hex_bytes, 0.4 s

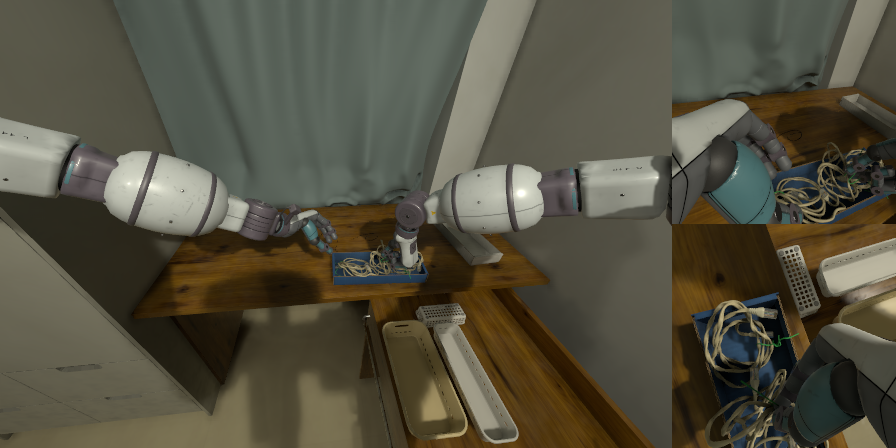R 180 558 580, -46 72 51, 49 69 -53, 0, tips 22 50 152, 26 65 154, 9 56 78. L -20 460 543, 64 76 -7, -12 0 -99, 41, tips 21 -27 153, 30 -88 154, 6 -89 154. Base. Head 0 36. Camera 751, 0 58 81, 100 0 0

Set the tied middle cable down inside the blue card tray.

8128108047E6790736FFF800800800800800800800800800800800800800800800A91800800800800800800800800800800800800800800
